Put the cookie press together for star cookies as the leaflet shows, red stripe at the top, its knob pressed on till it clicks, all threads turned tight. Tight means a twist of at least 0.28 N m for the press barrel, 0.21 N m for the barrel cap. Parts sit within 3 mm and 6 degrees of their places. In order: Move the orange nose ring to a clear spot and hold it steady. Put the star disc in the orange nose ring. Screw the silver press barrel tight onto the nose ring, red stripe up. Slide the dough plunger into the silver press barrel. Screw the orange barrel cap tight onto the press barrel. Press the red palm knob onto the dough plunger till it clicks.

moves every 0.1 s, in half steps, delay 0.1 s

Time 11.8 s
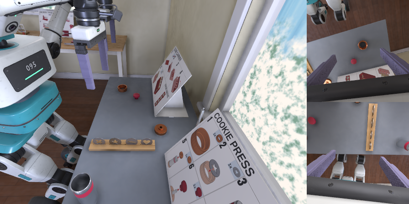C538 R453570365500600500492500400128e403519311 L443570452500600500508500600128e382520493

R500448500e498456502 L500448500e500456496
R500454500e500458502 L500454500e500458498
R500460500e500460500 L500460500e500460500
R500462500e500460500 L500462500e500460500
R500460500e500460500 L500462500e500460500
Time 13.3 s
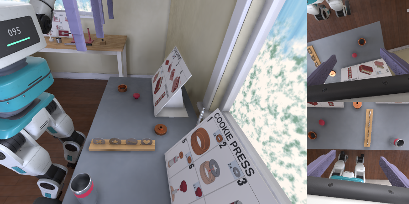C538 R453541365500600500492500400128e403487310 L443540452500600500508500600128e382488494

hold
hold
B502500500
B511500502
B527500504
B542500506
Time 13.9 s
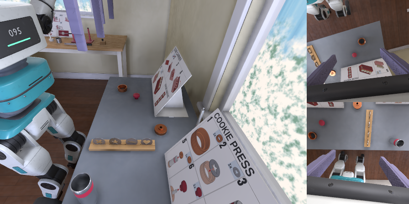C538 R454540365500600500492500400128e405488311 L444540452500600500508500600128e384489494

B551500508
B553501509
B549501508
B539500506
B525500504
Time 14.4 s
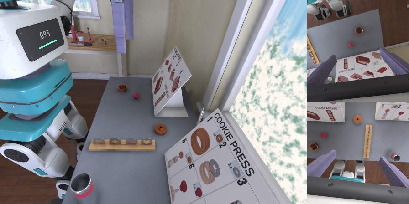C538 R481541367500600500495500400128e433488311 L469540453500600500505500600128e407489493

B510500502
hold
hold
hold
hold
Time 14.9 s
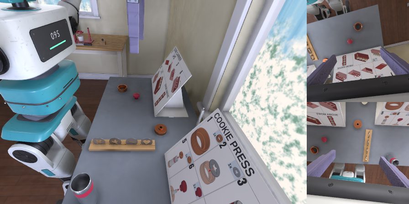C538 R487541367500600500496500400128e440488311 L474540454500600500504500600128e412489493

hold
hold
L498504500498498500460
L494528504492482497500
L486556507486466495500
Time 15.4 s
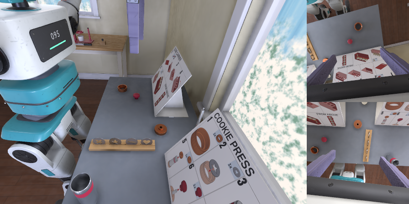C538 R488541367500600500496500400128e440488311 L474540454500600499503501600128e412489493

L481576511480454493500
L479586511476446494500
L477590512472444498500
L477588512472448500500
L482564507480462501500
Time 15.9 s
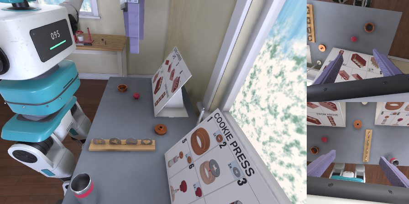C538 R488541367500600500496500400128e440488311 L469561456509598481461521590088e401506510

L490540503488476501500
L492528503490482503500
L490528505490484503500e513610521
L490528505492486503500e543654515
L494528502492486503500e564678492
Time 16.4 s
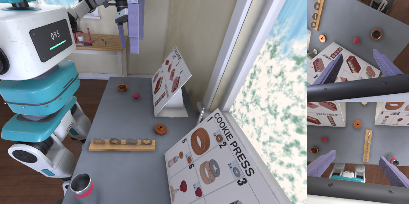C538 R488541367500600500496500400128e440488311 L466573458514594470440532573088e399534520

L492538503488478503500e548676469
L484556507480468507500e507662455
L479570513477462510500e467644448
L477578514473458512500e427612451
L477584514469454514500e391580455
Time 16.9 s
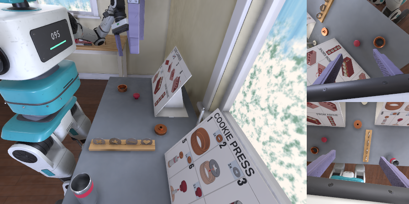C538 R488541367500600500496500400128e440488311 L463586459520589459423540550088e405581510

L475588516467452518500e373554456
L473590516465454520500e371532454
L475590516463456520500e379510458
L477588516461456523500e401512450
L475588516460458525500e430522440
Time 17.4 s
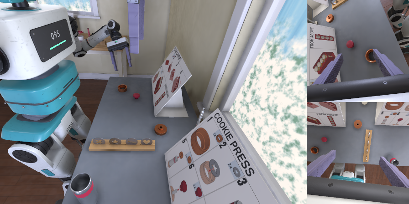C538 R488541367500600500496500400128e440488311 L456610462528576441406533499088e372595498

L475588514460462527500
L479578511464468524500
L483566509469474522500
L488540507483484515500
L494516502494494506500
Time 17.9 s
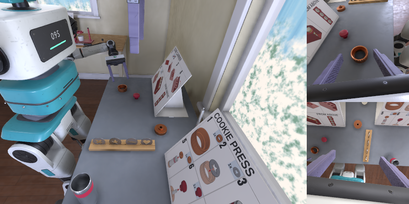C538 R488541367500600500496500400128e440488311 L451632466535558426409503460088e359601484

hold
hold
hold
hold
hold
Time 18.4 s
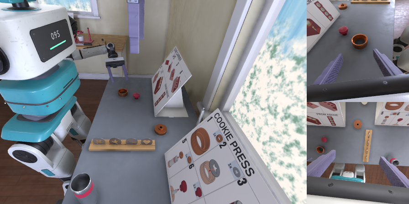C538 R488541367500600500496500400128e440488311 L450634466535557426410500457088e359601483

hold
L507498478
L511498453
L514500437
L515500429
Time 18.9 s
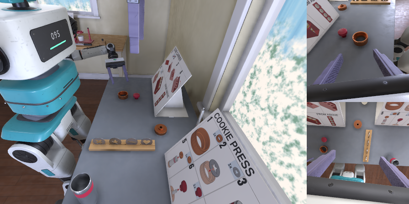C538 R488541367500600500496500400128e440488311 L451634459535558426410500457088e358603481

L516500435
L513498447
L506498470
hold
hold
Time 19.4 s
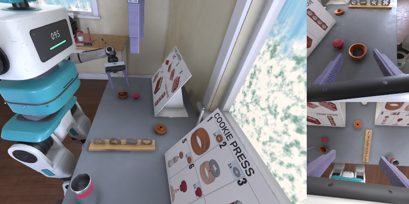C538 R488541367500600500496500400128e440488311 L454634446535558426410500457088e358605478

L500500500
L502502498500500498488
L507514484
L514524471500500500500
L518528465
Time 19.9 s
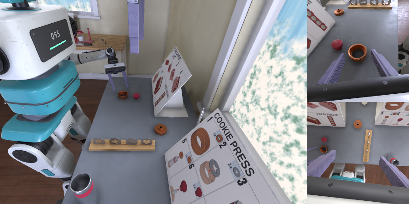C538 R488541367500600500496500400128e440488311 L455636443535557426410500457076e359605476

L518528465
L514522473
L509516481
L505508490
L502502496
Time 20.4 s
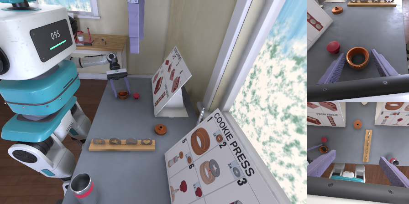C538 R488541367500600500496500400128e440488311 L459642436535557426410500457076e361609473

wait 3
L500500500500500500460
L500500500500500500460
L500500500500500500460
L500500500500500500460
L500500500500500500490
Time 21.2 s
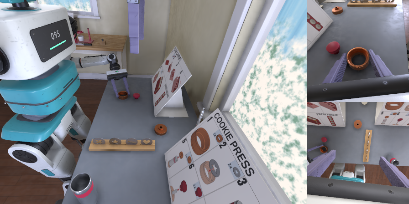C538 R488541367500600500496500400128e440488311 L459642436535557426410500457061e361609473

L500500500500500500490
L500500500500500500490
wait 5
L503470492e506502500
L509442479e512504503
L521440451
L531454422
L540472407
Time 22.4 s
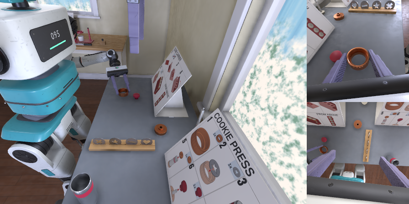C538 R488541367500600500496500400128e440488311 L461633430535558426410500457061e364610473

L542488403
L542500401
L542508401
L542512401e552528438
L542516401
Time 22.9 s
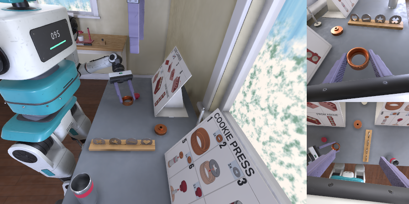C538 R488541367500600500496500400128e440488311 L473630401535558426410500457061e382619462

L540520401
L540526403
L536538413
L529546428
L515536457
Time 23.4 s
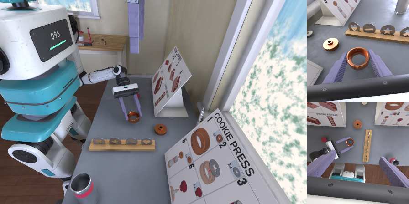C538 R488541367500600500496500400128e440488311 L483636378535558426410500457061e391622448

L505522486
L500512500
hold
hold
hold
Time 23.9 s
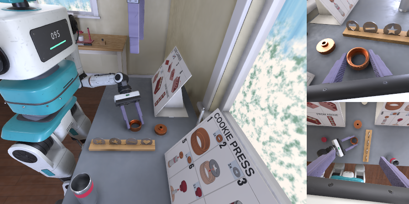C538 R488541367500600500496500400128e440488311 L485642372535557426410500457061e392622445

R491530493500500500460
R481564483500498500460
R476586474500498500460
R474596472500498500500e499516450
R470600472500496500500e497516454
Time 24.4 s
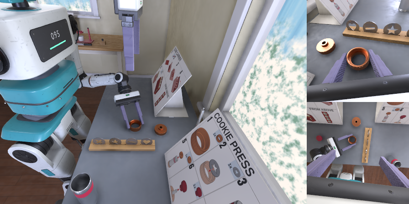C538 R484555363500600500497500400120e440490303 L485642372535557426410500457061e392622445

R470600472500496500460e501520458
R470600470500498502460e505524462
R472602470500498502475e508526467
R472600472500496500500e508526473
R470600474e511528477
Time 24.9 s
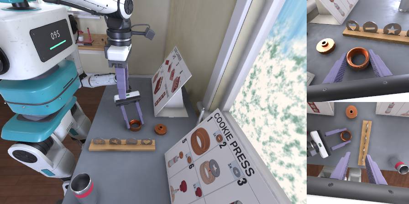C538 R475584355500600500500500400044e441496292 L485642372535557426410500457061e392622445

R472600474500498500500e515528481
R474602474500498500500e517530487
R472602474500496500500e523544482
R472600474e528570470
R479590479500498500500e530584468
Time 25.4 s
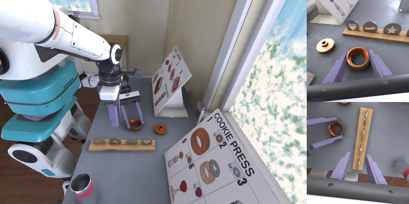C538 R468612348500600500503500400044e446505287 L485642372535557426410500457061e392623445

R485574485500498500500e522576472
R493540492e511544485
R500512498e502512494
hold
hold
